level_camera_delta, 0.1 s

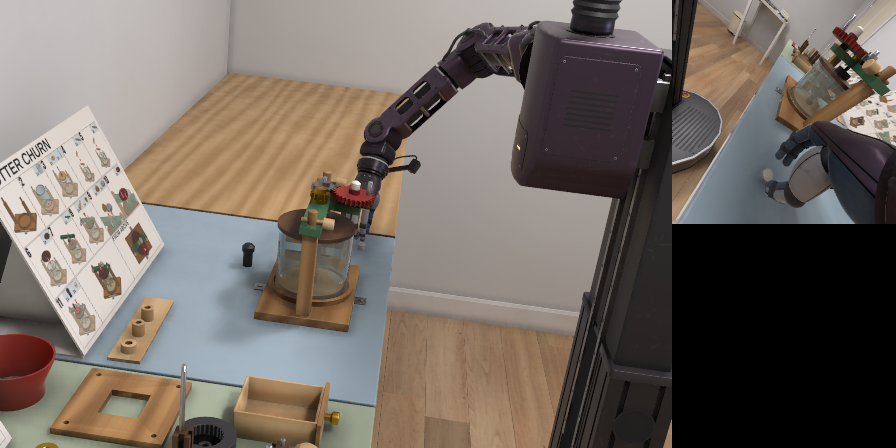R 122 672 1601, 0 100 0, -37 0 -93, 26, tips 13 19 104, 20 58 105, 6 58 105, -8 34 55, -18 33 50. Base. Camera 710, 4 38 92, 99 -10 0

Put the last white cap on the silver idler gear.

R499515499500500500499t500500500i500500500m500501500l500500500 B500500500
